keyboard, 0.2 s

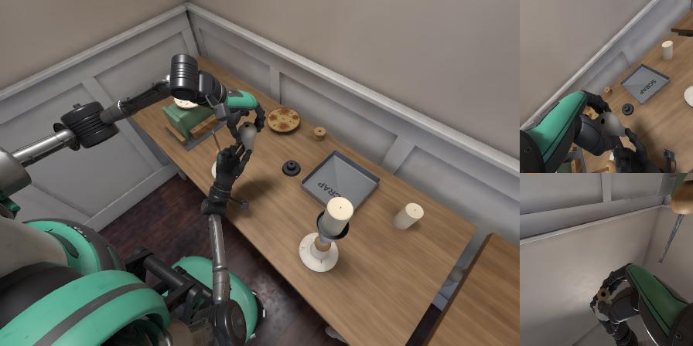R -77 536 423, 63 -77 8, -11 1 99, 17, tips 14 31 124, 23 63 125, 5 63 125, -10 43 56, -22 42 51. L -70 465 425, -1 100 -4, -82 -3 -57, 41, tips 15 -17 124, 24 -74 125, 6 -74 125, -10 -42 56, -22 -42 51. Base. Camera 794, -7 84 53, 100 8 0

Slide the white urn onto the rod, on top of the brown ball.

R> x15 thumb -1 -13 6 index 1 8 3 middle 0 7 3 L> x15
